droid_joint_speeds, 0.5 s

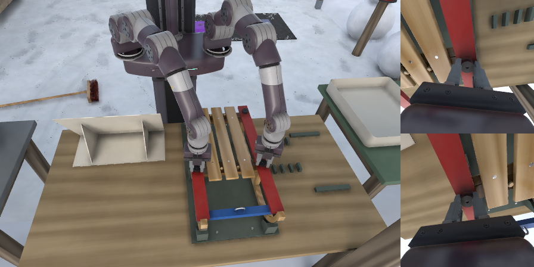R joints -28 66 14 56 0 44 36, 522 53 177, 0 0 -100, 15 99 0, 27. L joints 15 50 34 57 0 38 -36, 525 314 179, 0 0 -100, 36 93 0, 29. Torso joints 849. Base. Camera 1081 -28 994, -66 10 -74, 12 99 3

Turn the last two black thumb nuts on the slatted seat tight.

[0.00, -0.01, 0.01, 0.01, 0.00, -0.02, 2.24, 0.78, 0.00, 0.00, 0.00, 0.00, 0.00, -0.01, -2.25, 0.78, 0.002, 0.000, 0.000, 0.000]
